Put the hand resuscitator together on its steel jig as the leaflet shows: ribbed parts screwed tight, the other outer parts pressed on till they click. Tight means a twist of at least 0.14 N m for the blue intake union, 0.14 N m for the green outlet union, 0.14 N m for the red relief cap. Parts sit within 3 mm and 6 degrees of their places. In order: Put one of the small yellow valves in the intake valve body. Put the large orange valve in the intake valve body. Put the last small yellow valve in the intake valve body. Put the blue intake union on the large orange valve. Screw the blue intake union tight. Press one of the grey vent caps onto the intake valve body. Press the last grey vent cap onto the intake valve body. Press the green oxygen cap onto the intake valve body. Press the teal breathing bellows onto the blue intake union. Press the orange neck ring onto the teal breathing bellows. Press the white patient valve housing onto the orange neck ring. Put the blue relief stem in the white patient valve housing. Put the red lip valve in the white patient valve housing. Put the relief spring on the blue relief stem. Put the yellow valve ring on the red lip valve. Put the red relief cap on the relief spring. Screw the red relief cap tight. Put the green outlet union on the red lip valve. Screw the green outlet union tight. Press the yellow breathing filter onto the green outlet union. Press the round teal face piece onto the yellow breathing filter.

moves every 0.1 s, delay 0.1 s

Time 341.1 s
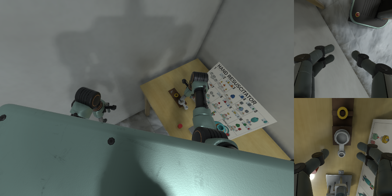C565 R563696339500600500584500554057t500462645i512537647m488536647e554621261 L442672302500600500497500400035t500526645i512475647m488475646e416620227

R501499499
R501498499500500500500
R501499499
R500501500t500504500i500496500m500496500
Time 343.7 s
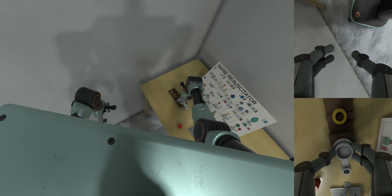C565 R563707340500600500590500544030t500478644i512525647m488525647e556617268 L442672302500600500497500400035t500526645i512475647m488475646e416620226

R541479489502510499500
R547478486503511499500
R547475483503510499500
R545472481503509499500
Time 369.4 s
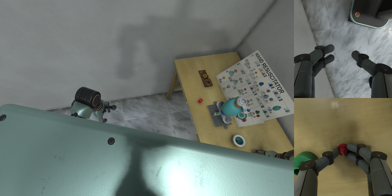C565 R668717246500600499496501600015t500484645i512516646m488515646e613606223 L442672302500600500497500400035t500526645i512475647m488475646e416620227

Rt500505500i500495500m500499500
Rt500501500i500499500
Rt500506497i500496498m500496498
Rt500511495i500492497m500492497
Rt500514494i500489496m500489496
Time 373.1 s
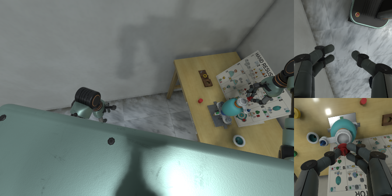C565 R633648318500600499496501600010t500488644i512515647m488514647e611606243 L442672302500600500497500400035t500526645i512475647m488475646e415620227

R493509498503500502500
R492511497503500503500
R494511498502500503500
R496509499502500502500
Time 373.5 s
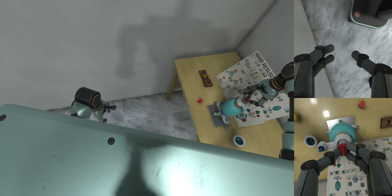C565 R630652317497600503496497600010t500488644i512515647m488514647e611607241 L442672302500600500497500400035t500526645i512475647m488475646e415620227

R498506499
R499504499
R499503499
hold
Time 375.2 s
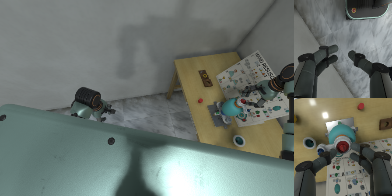C565 R629652318496600504496496600030t500477645i512524647m488523647e611607239 L442672302500600500469500405020t500519645i512483646m488482646e416620227

R469501482498495498500t500498501 Lm500499500
R464516478498494499500 Lt500501500m500499500
R463525477498494499500
R464527476498494499500
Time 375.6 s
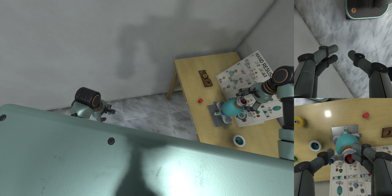C565 R618652311498600501489499599035t500473646i512525647m488526647e608610233 L442672302500600500469500405020t500519646i512482646m488482647e416620227

R463526474498495499500
R463524472499496500500
R464521471500497500500
R464519468500497500500
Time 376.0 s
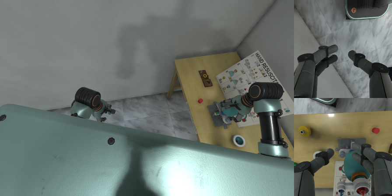C565 R603663301500600499481501598036t500473646i512525647m488526647e597618223 L442672302500600500469500405021t500519645i512482646m488482647e416620227

R464516466500497500500
R465513466
R467509466
R470505466
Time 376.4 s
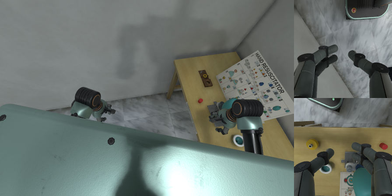C565 R588670287500600499478501597036t500473646i512525647m488526647e584622209 L442672302500600500469500405021t500519645i512482646m488482647e416620227

R477502471501500500500
R483500478501501500500
R490499487
hold
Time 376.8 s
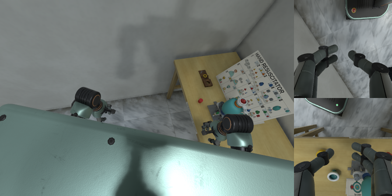C565 R578672275500600500478500598036t500473646i512525647m488526647e573620196 L442672302500600500469500405021t500519645i512482646m488482647e416620227

hold
hold
hold
R500500499
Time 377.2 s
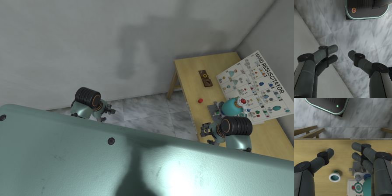C565 R577672274500600500479500598036t500473646i512525647m488526647e572620195 L442672302500600500469500405021t500519645i512482646m488482647e416620227

R500501500
hold
R500500500
hold
L500499500
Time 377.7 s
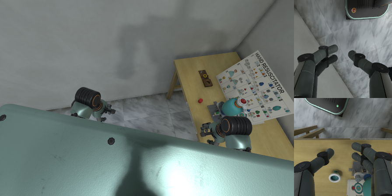C565 R577672274500600500479500598036t500473646i512525647m488526647e572620195 L442672302500600500469500405021t500519645i512482646m488482647e416620227

hold
B500502497
B501504491
B503507485
B504510479
B504514472
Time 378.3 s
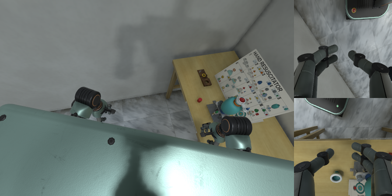C565 R577672274500600500479500598036t500473646i512525647m488526647e572620196 L442672302500600500469500405021t500519645i512482646m488482647e416620228

B505517466
B507519461
B508522455
B508524450
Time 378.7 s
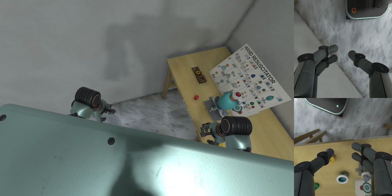C565 R577672274500600500479500598036t500473646i512525647m488526647e572620196 L442672302500600500469500405021t500519645i512482646m488482647e416620228

B509527444
B510529439
B511531436
B512533431
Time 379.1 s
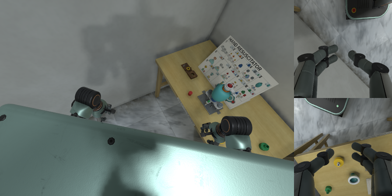C565 R577672274500600500479500598036t500473646i512525647m488526647e572620196 L442672302500600500469500405021t500519645i512482646m488482647e416620227

B513535427
B514537424
B515538420
B515539418
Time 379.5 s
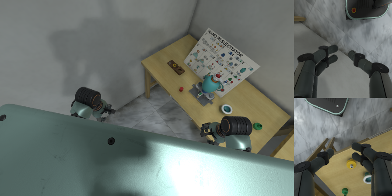C565 R577672274500600500479500598036t500473646i512525647m488526647e572620196 L442672302500600500469500405021t500519645i512482646m488482647e416620228

B515540416
R501500500 B516541415
B517542412
B516541414
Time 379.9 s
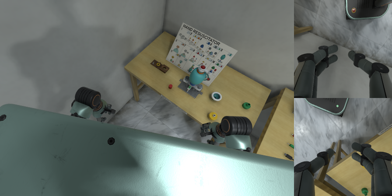C565 R577672274500600500479500598036t500473646i512525647m488526647e572620196 L442672302500600500469500405021t500519645i512482646m488482647e416620228

B516542411
B516541414
B516541414
B515540416
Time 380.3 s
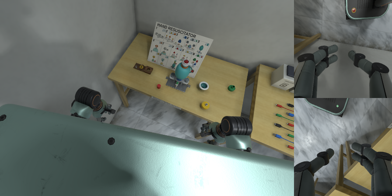C565 R577672274500600500479500598036t500473646i512525647m488526647e573620196 L442672302500600500469500405021t500519645i512482646m488482647e416620228

B515539417
B515539418
B514537421
B514536424
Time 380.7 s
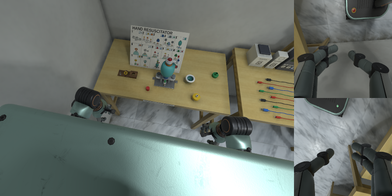C565 R577672274500600500479500598036t500473646i512525647m488526647e573620196 L442672302500600500469500405021t500519645i512482646m488482647e416620228

B513535427
B513534429
B511532434
B510529440
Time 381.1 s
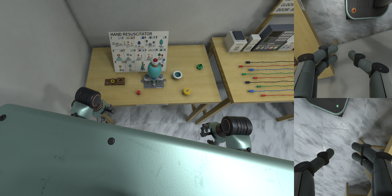C565 R577672274500600500479500598036t500473646i512525647m488526647e572620195 L442672302500600500469500405021t500519645i512482646m488482647e416620227

B509527444
B509525448
B508521455
B507519461
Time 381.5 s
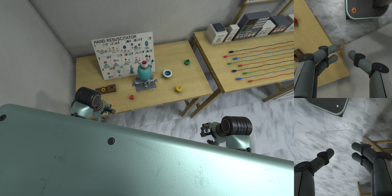C565 R577672274500600500479500598036t500473646i512525647m488526647e573620195 L442672302500600500469500405021t500519645i512482646m488482647e416620227

B505517466
B504514472
B503510478
B503507485
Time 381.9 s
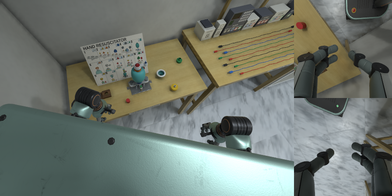C565 R577672274500600500479500598036t500473646i512525647m488526647e572620195 L442672302500600500469500405021t500519645i512482646m488482647e416620227

B502505491
hold
hold
hold
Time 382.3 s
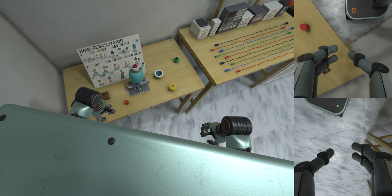C565 R577672274500600500479500598036t500473646i512525647m488526647e572620195 L442672302500600500469500405021t500519645i512482646m488482647e416620227

L497506505500501500500
L493515512499503500500
L487522519498504500500
L483526523498503500500
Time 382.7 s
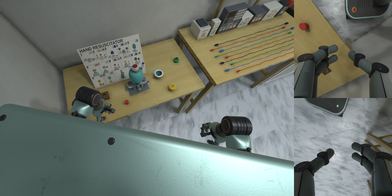C565 R577672274500600500479500598036t500473646i512525647m488526647e572620196 L440675305500600500468499405021t500519645i512482646m488482647e415621230

L477528527499503500500
L473528529499502499500
L470525529499501499500
L466523529
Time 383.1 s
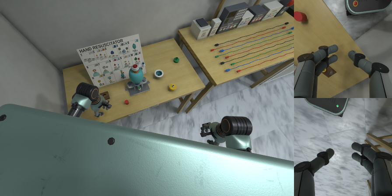C565 R577672274500600500479500598036t500473646i512525647m488526647e572620195 L432687315500600497464497407021t500519645i512482646m488482647e409621241

L464519528500499500500
L462517528501498501500
L460513527501497501500
L459510525502496500500
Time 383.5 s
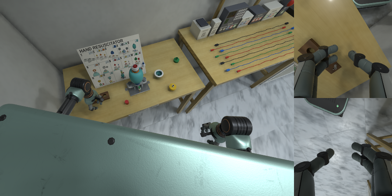C565 R577672274500600500479500598036t500473646i512525647m488526647e572620195 L417696328500600496465496407021t500519645i512482646m488482647e404619254

L458506524503496500500
L460504521503495501500
L465501517502495501500
L472500513502496501500
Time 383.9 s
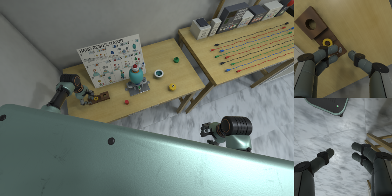C565 R577672274500600500479500598036t500473646i512525647m488526647e572620195 L399700338500600498471499404021t500519645i512482646m488482647e400615264

L485502506
L495504501
hold
L501500499
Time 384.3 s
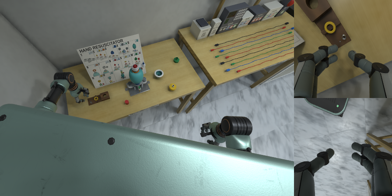C565 R577672274500600500479500598036t500473646i512525647m488526647e572620195 L391701342500600500474500403021t500519645i512482646m488482647e399613268

hold
hold
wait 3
L501498499
hold
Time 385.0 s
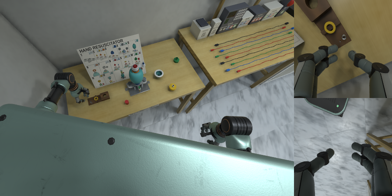C565 R577672274500600500479500598036t500473646i512525647m488526647e572620195 L392701342500600500474500403021t500519645i512482646m488482647e399613268

hold
hold
L504508497500497499500
L507516495500494499500
L508520496500493500500
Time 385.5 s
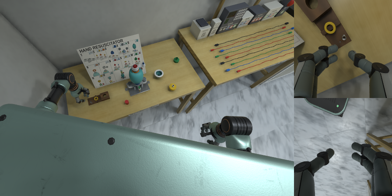C565 R577672274500600500479500598036t500473646i512525647m488526647e572620195 L392703342500600500475500403021t500519645i512482646m488482647e399614268

L506518497500493500500
L504518497
L501516499
L501512499
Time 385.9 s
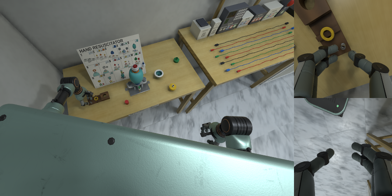C565 R577672274500600500479500598036t500473646i512525647m488526647e572620195 L395711340501600500484500401021t500519645i512482646m488482647e404616271

L500507499
L500503499
hold
hold
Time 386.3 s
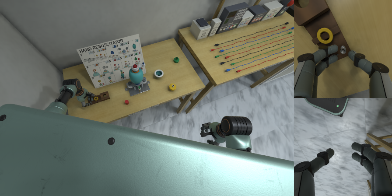C565 R577672274500600500479500598036t500473646i512525647m488526647e572620195 L395715340501600500484500401021t500519645i512482646m488482647e407617273

hold
Lt500495500i500504500m500505500
hold
Lt500495500i500504500m500505500
Lt500495500i500505500m500506500
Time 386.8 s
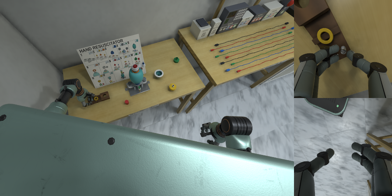C565 R577672274500600500479500598036t500473646i512525647m488526647e572620195 L395715340501600500484500401013t500515645i512485646m488485647e407617273

Lt500495500m500506500
Lt500495500i500505500m500501499
Lt500499500i500501500m500503499
Lt500497499i500503499m500505498
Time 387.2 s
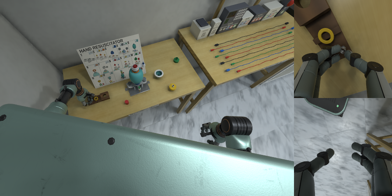C565 R577672274500600500479500598036t500473646i512525647m488526647e572620195 L395715341501600500484500401007t500511646i512488647m488486647e407617273

Lt500495498i500504498m500508498
hold
L500495498t500495498i500505498m500508497
L499487499i500506498
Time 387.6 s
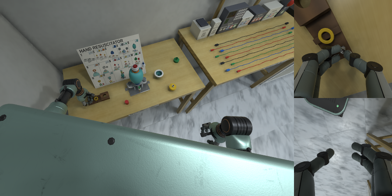C565 R577672274500600500479500598036t500473646i512525647m488526647e572620195 L395715341501600500484500401005t500510645i512488647m488487648e407617273

L500477504500499500500m500508497
L504468513501498500500t500497498m500502499
L509466524500498500500t500498499i500504499m500499501
L514468535500497500500m500499501
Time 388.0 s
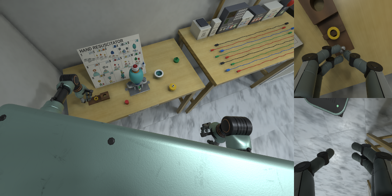C565 R577672274500600500479500598036t500473646i512525647m488526647e573620195 L396705344501600500486500401002t500510645i512488647m488494645e404616271

L518471541500497500500
L521472542499497499500t500498499i500505498
L525473538
L530473534499498499500
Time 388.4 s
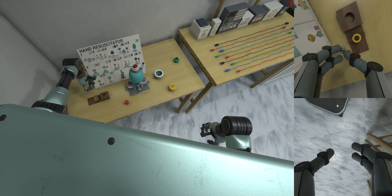C565 R577672274500600500479500598036t500473646i512525647m488526647e572620195 L403693361502600499490500400003t500510645i512488647m488493646e409613283

L534473529499499499500
L538472526499500499500
L541473523499501499500
L543474520
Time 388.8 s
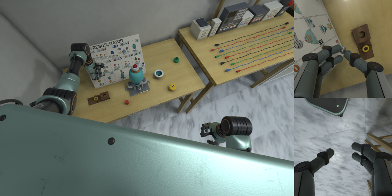C565 R577672274500600500479500598036t500473646i512525647m488526647e572620195 L418682374503600498491498400003t500510645i512488647m488493646e419610295

L544473518499502499500
L543472515
L544471512500502500500
L544472509500502501500
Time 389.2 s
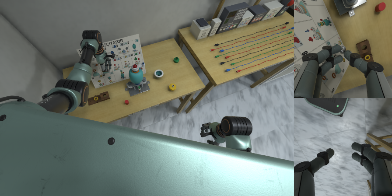C565 R577672274500600500479500598036t500473646i512525647m488526647e572620194 L436671381504600497489497401003t500510645i512488647m488493646e430607303

L545471508
L545470506500502500500
L544469504500502500500
L544468502500501501500
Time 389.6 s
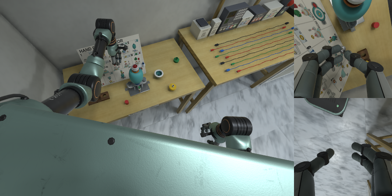C565 R577672274500600500479500598036t500473646i512525647m488526647e572620194 L455659385503600497486497401003t500510645i512488647m488493646e442605307

L543468500501501501500
L543467498
L544468496501501501500
L543471494502500501500
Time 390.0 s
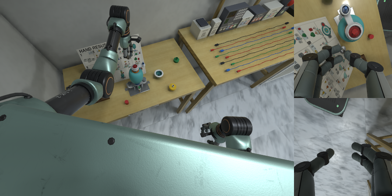C565 R577672274500600500479500598036t500473646i512525647m488526647e572620194 L474646385502600498485498401003t500510645i512488647m488493646e454601309

L538484494502500501500
L526505495
L514516496
L504514497
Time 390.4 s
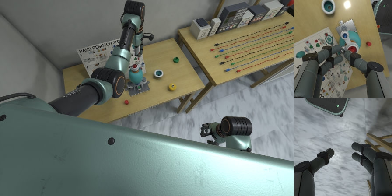C565 R577672274500600500479500598036t500473646i512525647m488526647e572620195 L488643383500600500484500401003t500510645i512488647m488493646e464598309

L499507499
hold
hold
hold
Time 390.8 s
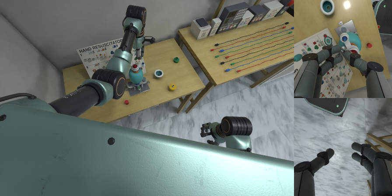C565 R577672274500600500479500598036t500473646i512525647m488526647e572620194 L488646383501600500485500401003t500510645i512488647m488493646e465599308

hold
hold
L498499499
hold
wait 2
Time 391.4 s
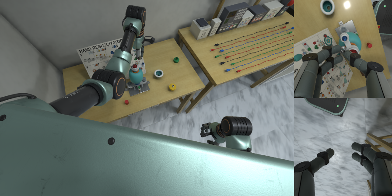C565 R577672274500600500479500598036t500473646i512525647m488526647e572620194 L488646383501600500485500401003t500510645i512488647m488493646e465599308

L502503497502500499500
L505507495503500498500
L506509494503500497500
L504508496503500497500
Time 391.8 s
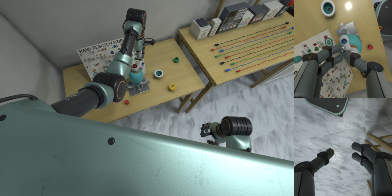C565 R577672274500600500479500598036t500473646i512525647m488526647e572620194 L489648382503600502485503401003t500510645i512488647m488493646e465601305

L501508497502500498500
L500506499
L499506499
L499506499
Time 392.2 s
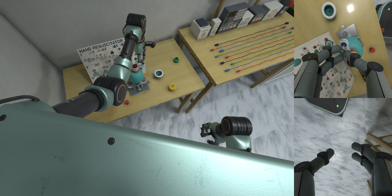C565 R577672274500600500479500598036t500473646i512525647m488526647e572620195 L491651382505600504485505401003t500510645i512488647m488493646e465603303

L499507499
L499507499
L499507499
L499507499
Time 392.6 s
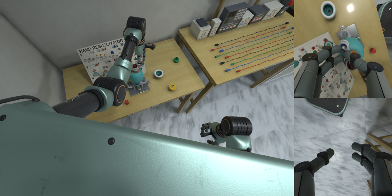C565 R577672274500600500479500598036t500473646i512525647m488526647e572620195 L490654381505600504485505401003t500510645i512488647m488493646e465604303

hold
hold
L500499499
hold
hold
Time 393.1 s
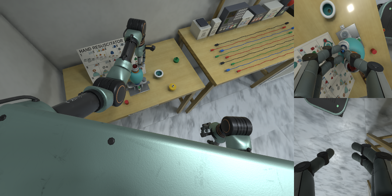C565 R577672274500600500479500598036t500473646i512525647m488526647e572620195 L490656381505600504485505401003t500510645i512488647m488493646e465604303

hold
L499498499t500499500i500502499
Lt500501500i500501500
L499498499t500502500i500498500m500498500
L499498499t500503500i500497500m500497500
Lt500504500i500496500m500495500
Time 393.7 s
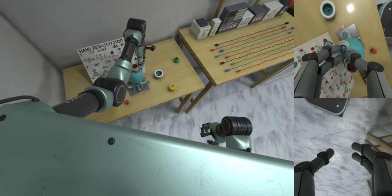C565 R577672274500600500479500598036t500473646i512525647m488526647e572620195 L490656381505600504485505401005t500512646i512488647m488493646e465604303

L500496499t500508500i500492500m500490500
L500489499t500511500i500490500m500486501
L498480499t500509500
L492471498500502500500
